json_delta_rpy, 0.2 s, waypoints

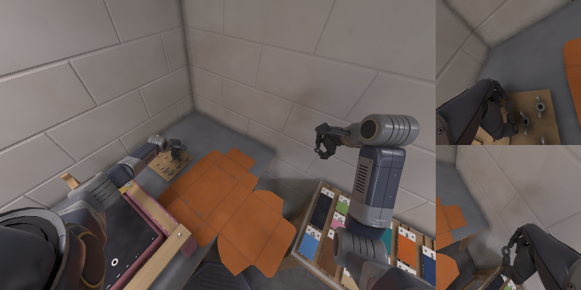R 525 -279 302, 0 0 -100, 100 -1 0, 8, tips 18 30 107, 18 62 108, 7 44 65, -10 42 58, -21 41 52. L 652 330 11, 0 0 -100, -100 -2 0, 19, tips 17 -23 106, 17 -70 107, 7 -44 74, -10 -40 66, -22 -39 60. Base. Camera 112 13 740, 66 10 -75, 16 -99 0

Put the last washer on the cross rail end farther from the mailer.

{"right": {"position": {"x": 0.0, "y": 0.3, "z": 0.0}, "grip": 0.00, "thumb": {"thumb_x": 0.4, "thumb_y": 4.0, "thumb_z": -2.4}, "index": {"index_x": 1.0, "index_y": -6.0, "index_z": -3.2}, "middle": {"middle_x": 0.0, "middle_y": 0.1, "middle_z": 0.0}, "ring": {"ring_x": -0.1, "ring_y": 0.2, "ring_z": -0.2}, "little": {"little_x": 0.3, "little_y": -0.5, "little_z": 0.6}}, "left": {"position": {"x": 0.0, "y": 0.1, "z": 0.1}, "grip": 0.12, "thumb": {"thumb_x": 0.0, "thumb_y": -4.5, "thumb_z": 0.0}, "index": {"index_x": 0.0, "index_y": 4.5, "index_z": 0.0}, "middle": {"middle_x": 0.0, "middle_y": 0.0, "middle_z": 0.1}, "ring": {"ring_x": 0.0, "ring_y": 0.1, "ring_z": 0.0}, "little": {"little_x": 0.2, "little_y": 0.0, "little_z": 0.0}}, "base": {"forward": -0.1, "left": -0.1, "turn_left": 0.0}}
